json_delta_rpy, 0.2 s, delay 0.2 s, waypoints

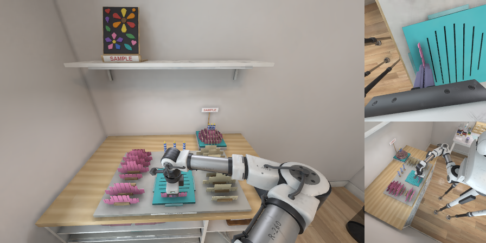R 589 23 55, 0 0 -100, 100 0 0, 1. Base. Camera 261 -3 620, 87 -3 -49, -4 -100 0

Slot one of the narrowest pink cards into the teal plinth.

{"arm": {"position": {"x": 0.3, "y": 0.8, "z": 0.3}, "rotation": {"roll": -0.2, "pitch": -0.1, "yaw": 0.0}, "grip": 0.12}, "base": {"forward": 0.1, "left": 0.2, "turn_left": 0.0}}
